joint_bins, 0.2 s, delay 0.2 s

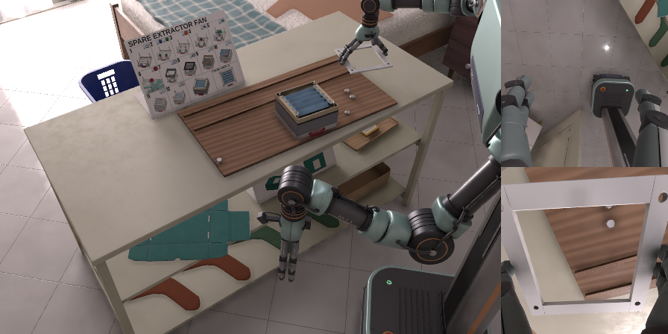R joints -6 65 71 68 -76 -44, 372 -646 142, 0 1 -100, 90 44 1, 126, tips 0 -92 134, 12 90 136, -12 90 136. L joints 21 14 93 14 -115 91, 513 316 193, 0 0 -100, 0 -100 0, 126, tips 0 75 145, 12 -74 147, -12 -74 147. Torso joints 853. Base. Camera 450 1028 1214, 15 -68 -71, -98 -20 -2

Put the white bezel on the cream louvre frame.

145 112 139 107 110 135 255 128 128 128 128 128 128 128 128 128 128 128 128 128 128 128 255 128 128 128 128 128 128 128 128 128 128 128 128 128
